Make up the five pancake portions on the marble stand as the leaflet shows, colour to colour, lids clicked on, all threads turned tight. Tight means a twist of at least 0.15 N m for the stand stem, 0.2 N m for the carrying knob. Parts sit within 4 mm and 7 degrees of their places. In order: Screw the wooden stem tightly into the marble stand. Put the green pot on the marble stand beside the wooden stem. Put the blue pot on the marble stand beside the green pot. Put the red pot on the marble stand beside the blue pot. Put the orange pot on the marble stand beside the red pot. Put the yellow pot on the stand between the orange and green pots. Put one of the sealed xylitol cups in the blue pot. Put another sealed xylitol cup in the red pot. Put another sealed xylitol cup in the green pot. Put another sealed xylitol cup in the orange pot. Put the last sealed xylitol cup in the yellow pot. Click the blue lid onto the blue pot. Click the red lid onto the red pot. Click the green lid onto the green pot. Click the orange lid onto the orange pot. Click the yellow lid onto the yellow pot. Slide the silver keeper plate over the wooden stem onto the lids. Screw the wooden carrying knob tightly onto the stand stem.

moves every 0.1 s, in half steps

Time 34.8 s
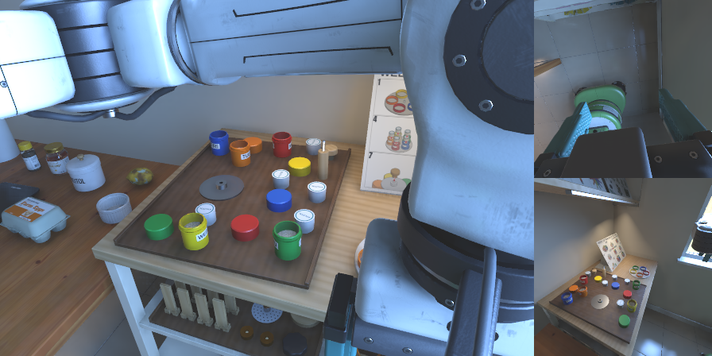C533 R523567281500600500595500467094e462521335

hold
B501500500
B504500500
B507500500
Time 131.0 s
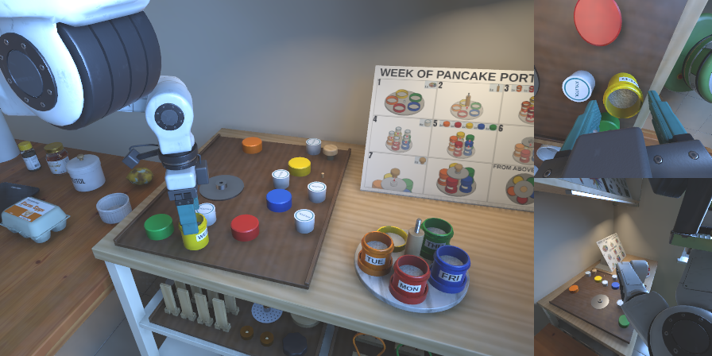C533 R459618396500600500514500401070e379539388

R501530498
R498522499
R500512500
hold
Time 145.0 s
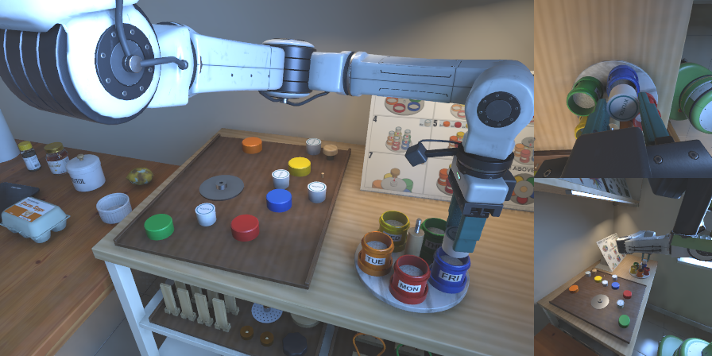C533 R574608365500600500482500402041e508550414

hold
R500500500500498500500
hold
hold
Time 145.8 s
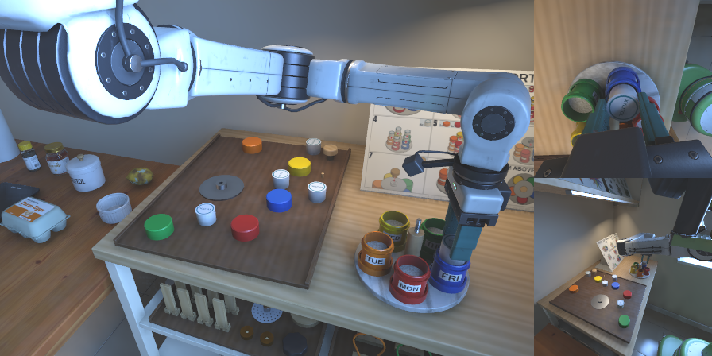C533 R574613365500600500483500401041e507552414

R500524500
R500518500
R500510500
hold
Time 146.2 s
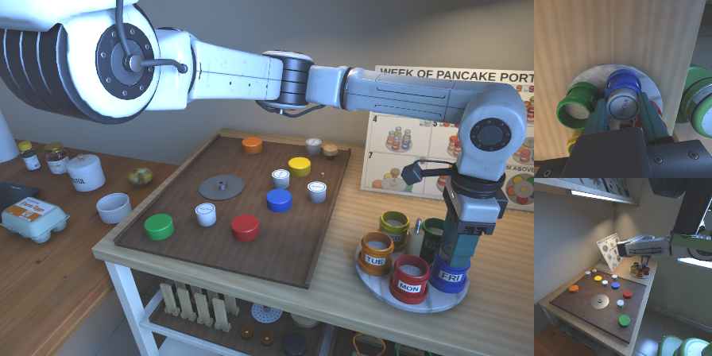C533 R574616365500600500483500401041e506554413

hold
hold
hold
R500500500500500500515
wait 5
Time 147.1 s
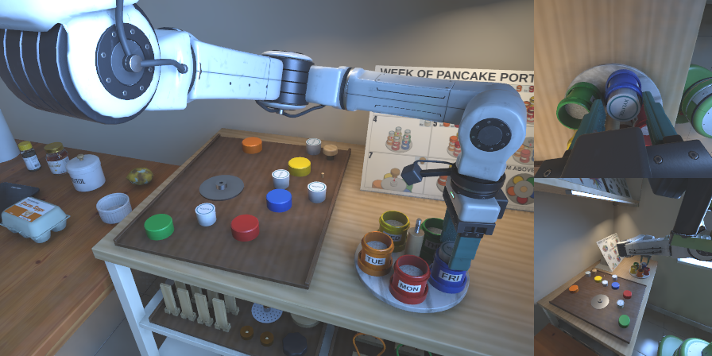C533 R574616365500600500483500401056e506554413

hold
hold
R498496499
R498490499
R500474500
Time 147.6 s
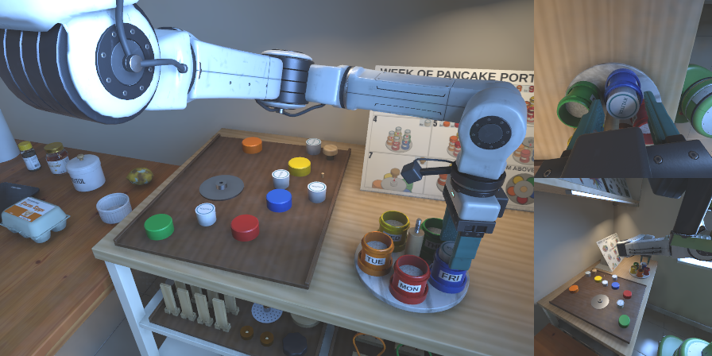C533 R574615365500600500483500401056e506554413

R500452500
R497440505e502464513
R489442514
R477456530
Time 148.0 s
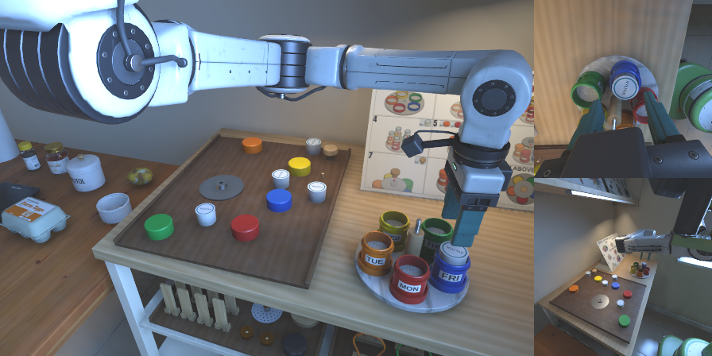C533 R572603367500600500483500401056e506548415

R463476550500498500500
R451492566500496500500
R443500575
R438500579499496502500e415496537
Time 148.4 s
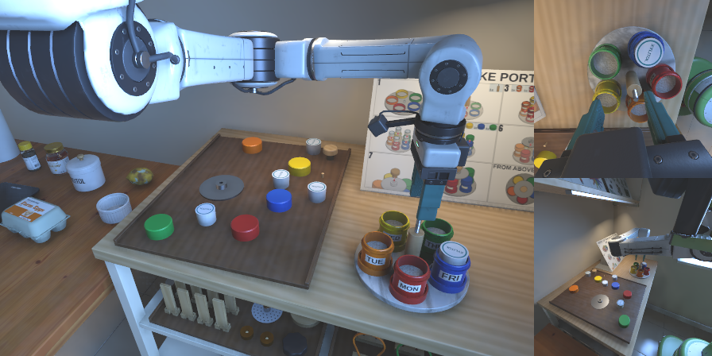C533 R561601382500600500485500401056e493547423

R437500581e412492533
R437500581500496500500e412496526
R437502581500496500500e409494522
R439510582500496500500e414498516
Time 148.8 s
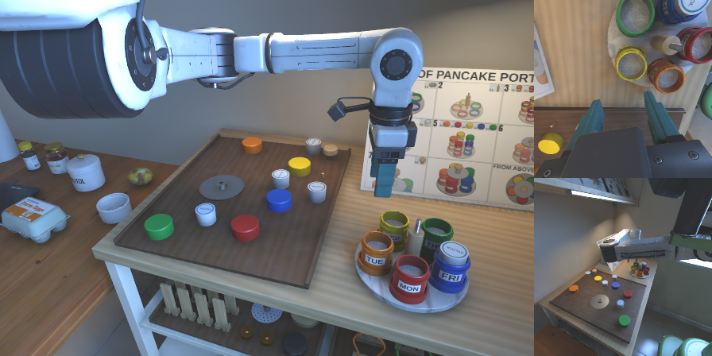C533 R548602399500600500488500401056e473546429

R440522580502496501500
R442536577502496501500
R444546574500496500500
R445552572
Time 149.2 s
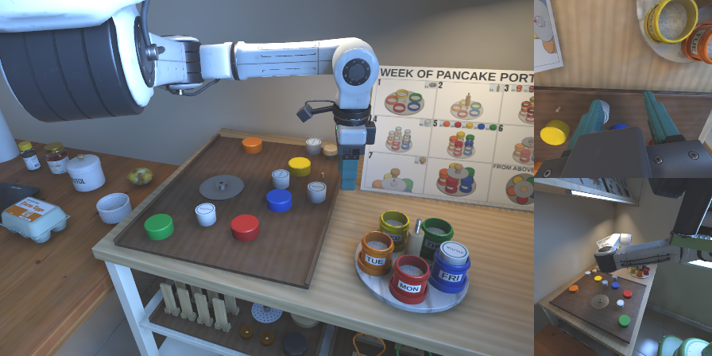C533 R536610415500600500491500400056e456549430

R445554572500496500500
R451548566e449508492
R457536556502498501500e459504494
R469522540e473504495
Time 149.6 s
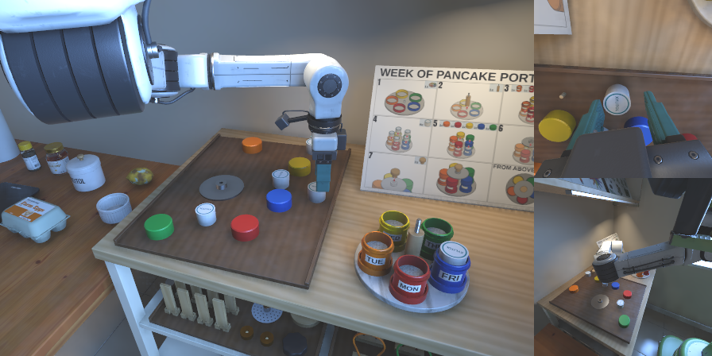C533 R526619428500600500492500400056e444552428

R484510523500498500500
R494502510
hold
hold
hold
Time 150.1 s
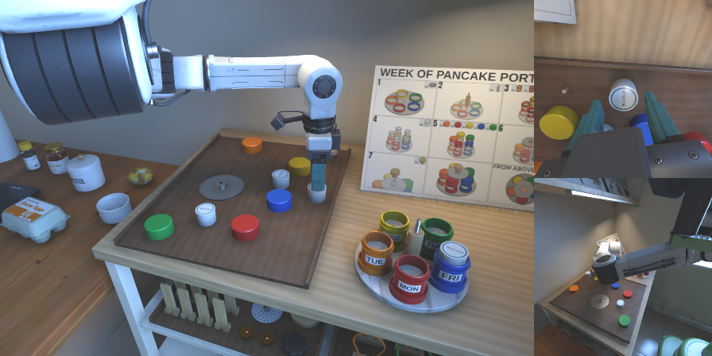C533 R525620431500600500493500400056e442552427

R498508499
R498520499
R498526499
R500526500
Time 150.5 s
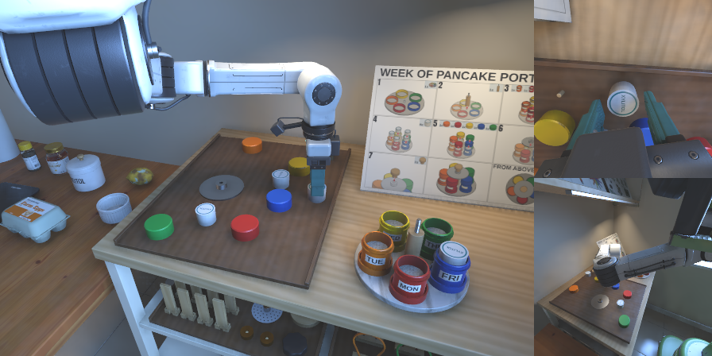C533 R524624430500600500493500400056e442554427

R500516500
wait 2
R501498498500500500480
hold
R500500500
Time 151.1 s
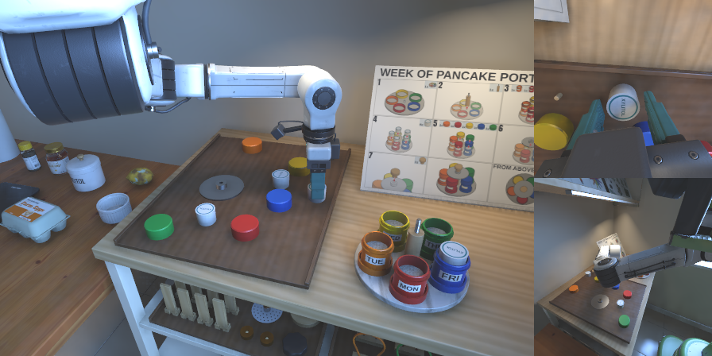C533 R524626430500600500493500400056e443556426

hold
hold
hold
R500498500
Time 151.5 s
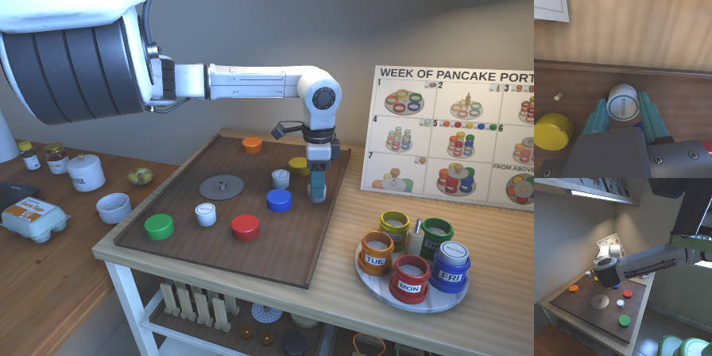C533 R524626431500600500493500400041e442556426

R501492498500500500493
R502480497500500500504
R506456487
R511432474e509466512
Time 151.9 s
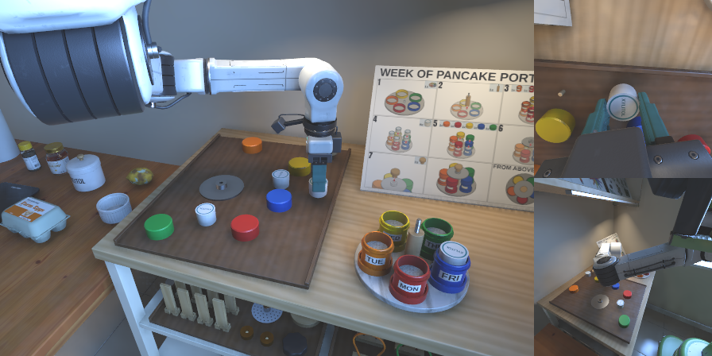C533 R525621429500600500493500400041e443554427

R521422454e521460515
R528424435
R535432418500502500500
R540446410
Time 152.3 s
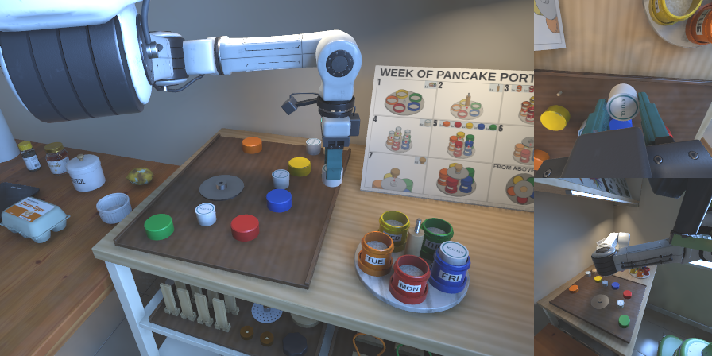C533 R530605417500600500493500400041e449547430

R543468405
R543486402e577500500
R545498399
R545500399
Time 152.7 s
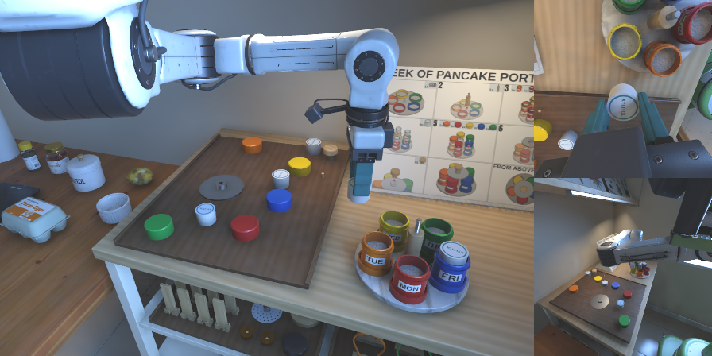C533 R540601396500600501492501400041e465547430

R545500399
R545500399500502500500
R544502400
R542506404e590508468
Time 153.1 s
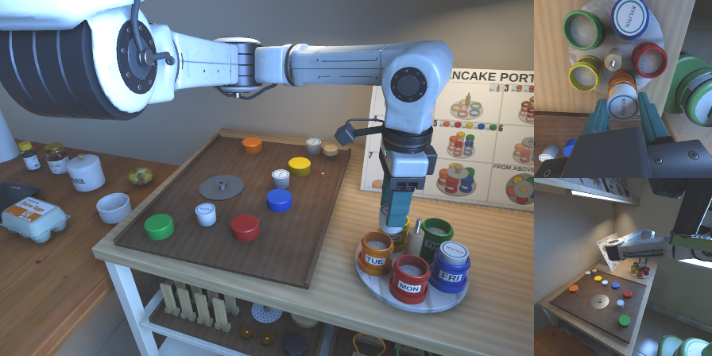C533 R550602372500600501492501400041e485550425

R535520418e572512469
R528530438
R516528463
R507520481
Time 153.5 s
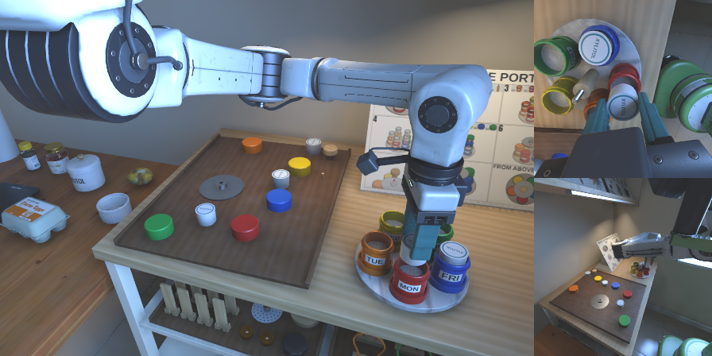C533 R555606361500600501492500400041e497553419

hold
hold
hold
R500510500
R500522500
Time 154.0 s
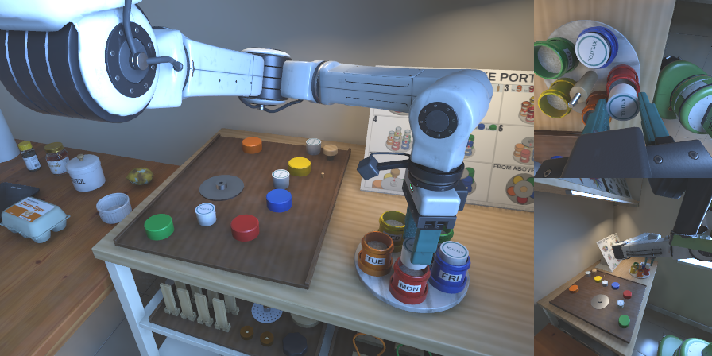C533 R555609360500600500492500400041e497554418

R500528500
R500526500
R500524500
R500520500
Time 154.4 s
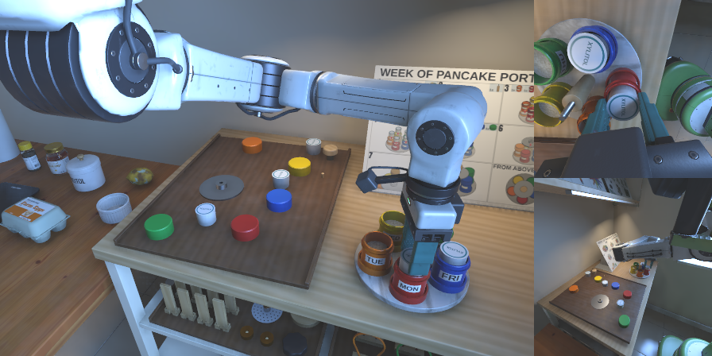C533 R555614360500600500492500400041e496557417

R500512500
hold
hold
R500500500500500500515
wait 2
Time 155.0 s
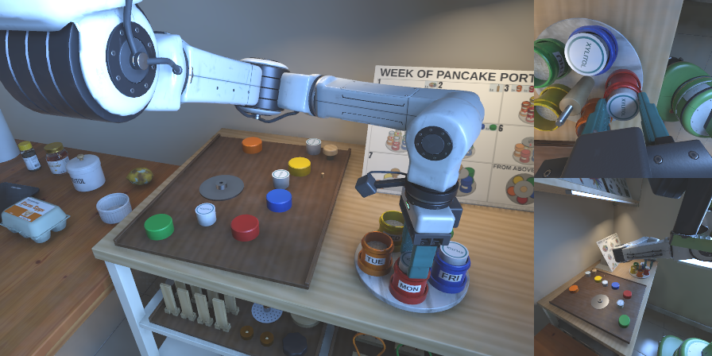C533 R555616360500600500492500400041e496558417

hold
hold
hold
hold
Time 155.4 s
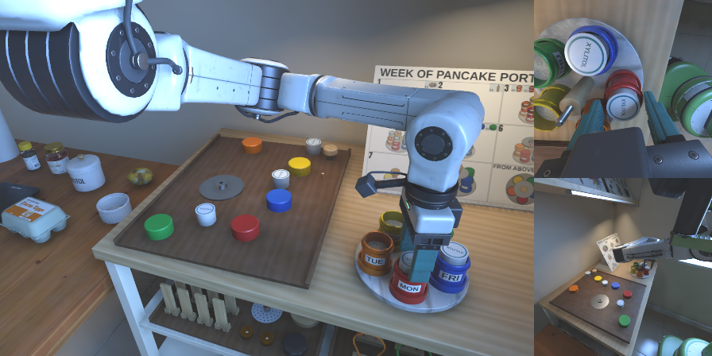C533 R555616360500600500492500400056e496558417

hold
R501496498
R501488498
R499472502
R497450505e503470511
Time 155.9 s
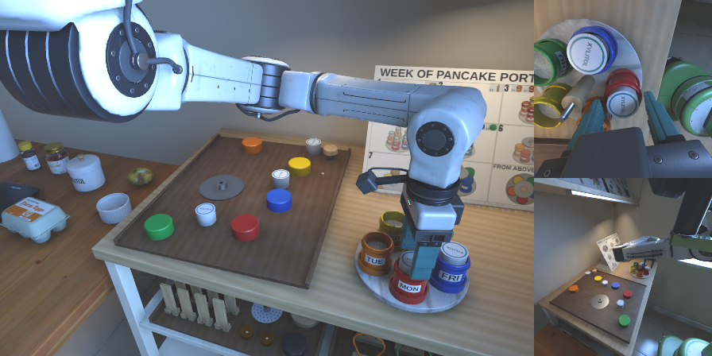C533 R555613360500600500492500400056e496557418

R490440517
R480444533500498500500
R468460553500496500500
R457478572500494500500
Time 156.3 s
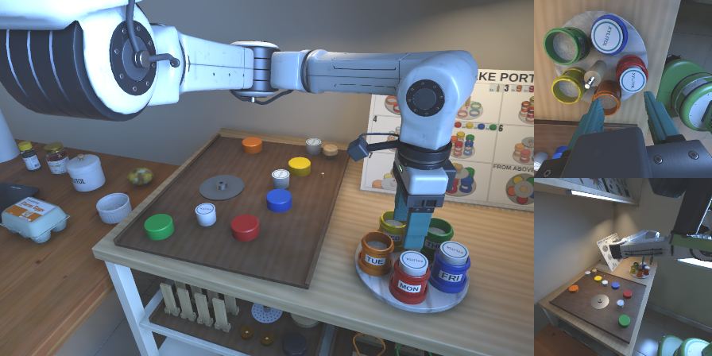C533 R553603365500600500493500400056e491551422

R450492582499494502500
R447498587499494502500e403488530
R446500589500492500500
R444500590500492500500
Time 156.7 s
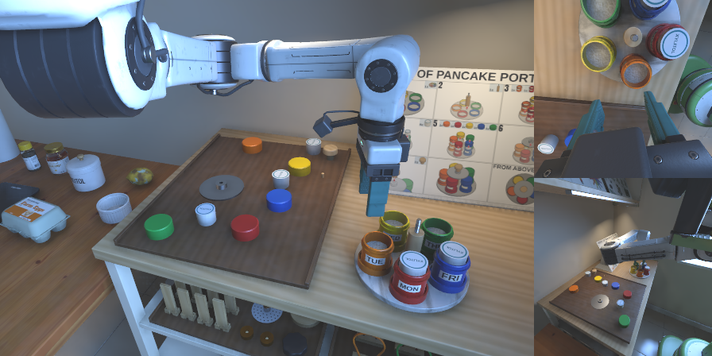C533 R541601385500600500498500400056e470549429

R445500588502494501500
R446500589502494501500
R446500589500494500500e413486501
R446502589500492500500e415486498
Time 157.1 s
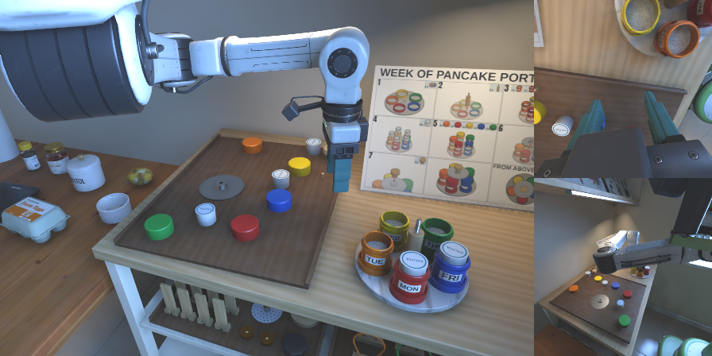C533 R529601404500600500503500400056e450547430

R446508589502492501500e422492493
R447520587500494500500e428500487
R448534586500494500500e439506484
R450546582502494501500e449512483
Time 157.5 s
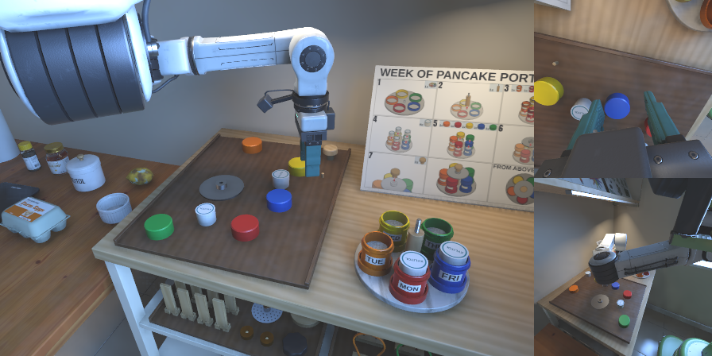C533 R518605423500600500508500400056e435547427

R452554579502494501500e456516483
R454554577500494500500e464518483
R457548572500494500500e470518484
R463538562500494500500e478510489
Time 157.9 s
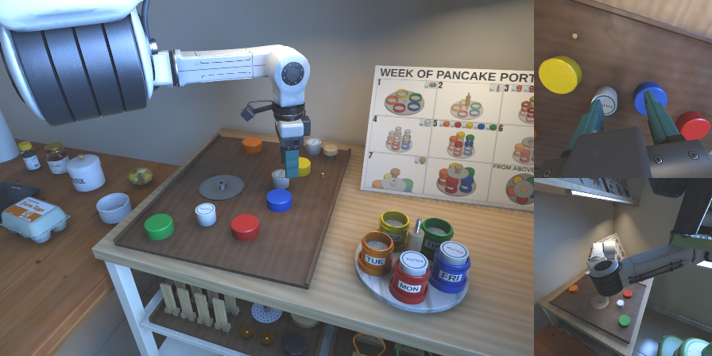C533 R509615438500600500511500401056e427551424

R473524545
R485510526
R494502510
hold
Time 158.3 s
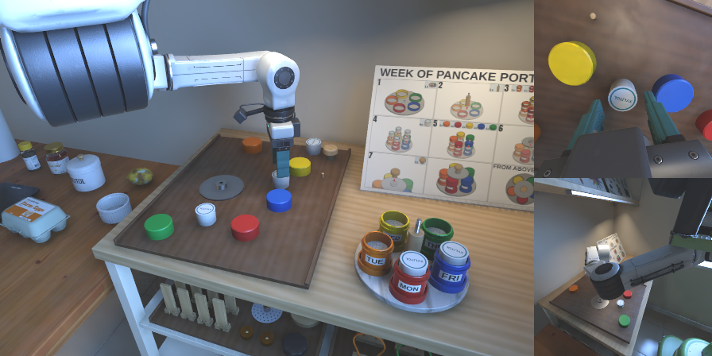C533 R504620446500600499513499401056e425551423

R500498500
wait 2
R500510500
R498520499
R498526499
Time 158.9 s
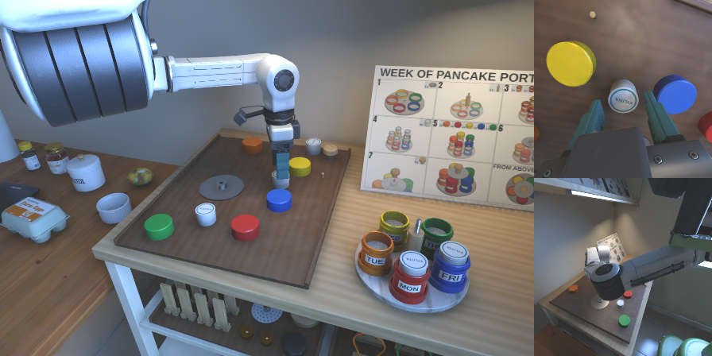C533 R504622446500600500513500401056e425552423

R500526500
R501518498
hold
hold
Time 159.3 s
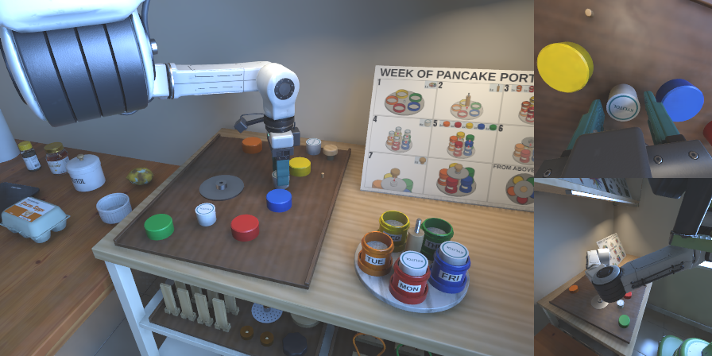C533 R504626446500600500513500401056e426554422

R500498500500498500480
hold
hold
hold
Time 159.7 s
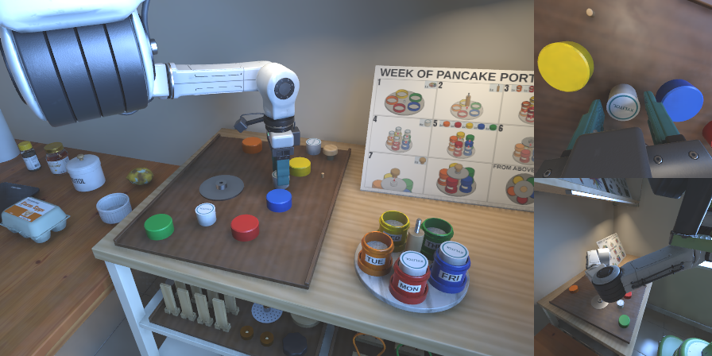C533 R504626446500600500514500401056e426554422

hold
hold
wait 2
R500498500500500500494
R500492500
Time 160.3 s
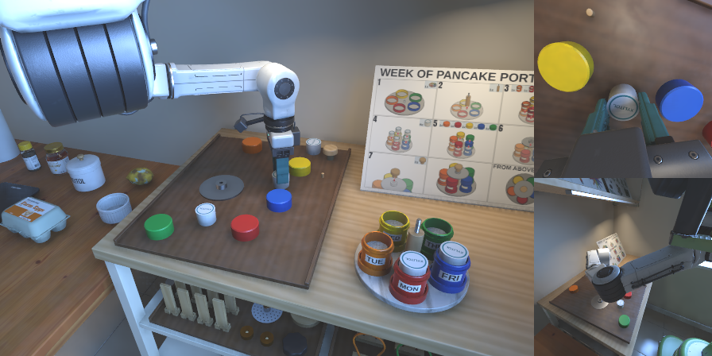C533 R504626446500600500514500401041e426554422

R501482498
R507462492
R516442484
R534430471e517466518
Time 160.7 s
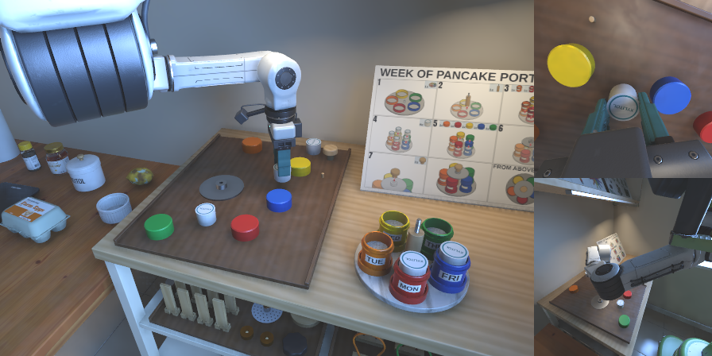C533 R505618444500600500514500401041e426551423

R549432457500502500500e533466522
R565450443e549476523
R574470435e563494519
R578486433e572504516
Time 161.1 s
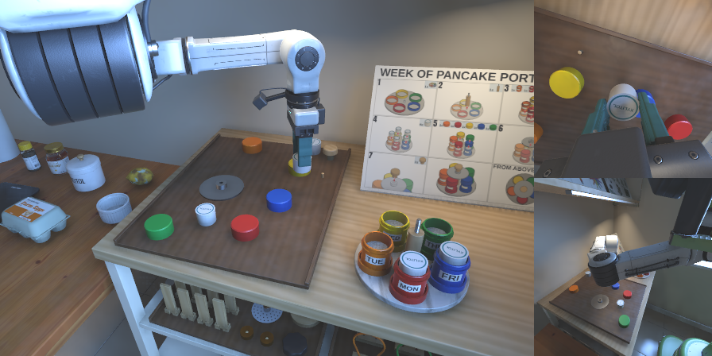C533 R518607433500600500514500401041e436546428

R578496433e577510511
R576500432e579510508
R576500432e583508506
R578500433e585506502
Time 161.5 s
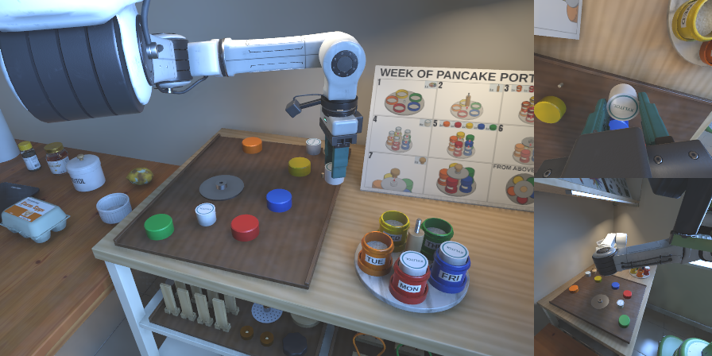C533 R534607419500600500514500401041e453548430

R578500433501502498500
R579498431
R576500432
R576500432
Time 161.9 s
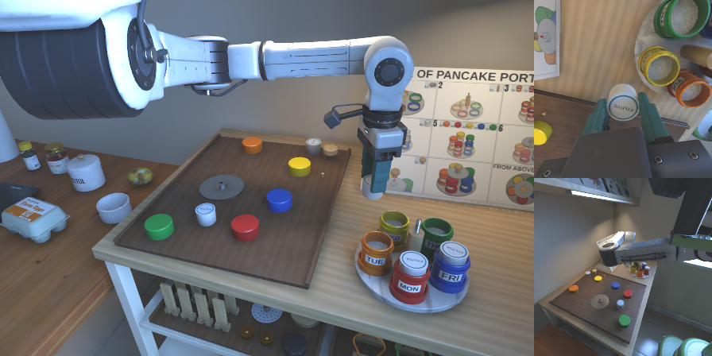C533 R551607404500600500513500401041e472550428

R576498432e592498479
R577498434e593494474
R573500437e586496470
R561502446e571500471
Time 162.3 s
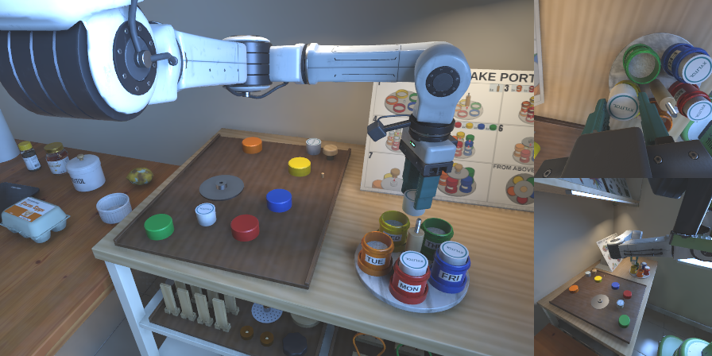C533 R567607390500600500513500401041e491549423

R547504456
R530504474
R514502488500502500500
R505500496
